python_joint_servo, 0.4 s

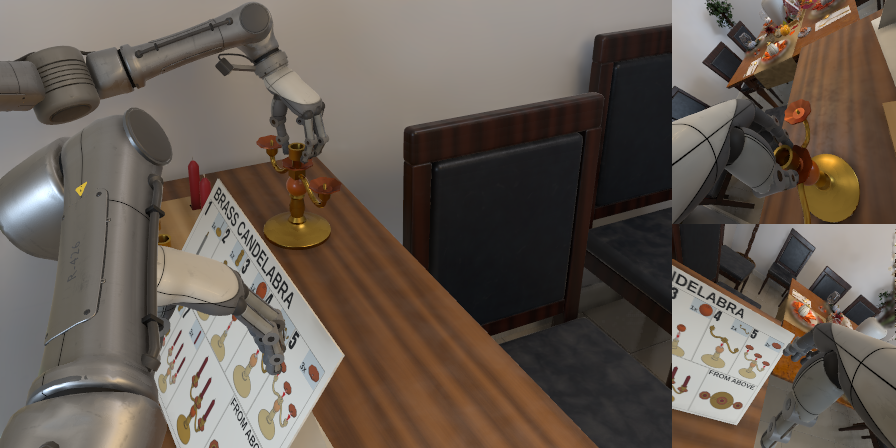R joints 68 57 -47 129 -122 98 -104, 511 -136 289, 1 0 -100, 100 0 1, 104, tips 9 -10 133, 25 112 135, 7 113 135, -11 113 131. L joints 48 51 -12 57 78 -81 -49, 740 515 176, 0 0 -100, -70 71 0, 27, tips 15 -29 134, 26 -74 136, 6 -71 135, -11 -47 60. Torso joints 769. Base. Camera 481 -720 806, 22 82 -53, 97 -25 2
right.servo_j([1.179, 1.000, -0.822, 2.252, -2.133, 1.717, -1.808])
right.gripper.move(0.104)
right.move_thumb(0.009, -0.010, 0.133)
right.move_index(0.025, 0.112, 0.135)
right.move_middle(0.007, 0.113, 0.135)
right.move_ring(-0.011, 0.113, 0.131)
left.servo_j([0.839, 0.893, -0.216, 0.992, 1.361, -1.413, -0.847])
left.gripper.move(0.027)
left.move_thumb(0.015, -0.029, 0.134)
left.move_index(0.026, -0.074, 0.136)
left.move_middle(0.006, -0.071, 0.135)
left.move_ring(-0.011, -0.047, 0.060)
torso.move(0.769)
base.move(0.000, 0.000, 0.000)

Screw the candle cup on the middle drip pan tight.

right.servo_j([1.179, 0.999, -0.822, 2.251, -2.133, 1.717, -1.809])
left.servo_j([0.841, 0.892, -0.216, 0.990, 1.364, -1.416, -0.852])
left.gripper.move(0.033)
left.move_thumb(0.015, -0.026, 0.134)
left.move_index(0.026, -0.077, 0.136)
left.move_middle(0.006, -0.075, 0.134)
left.move_ring(-0.011, -0.047, 0.061)
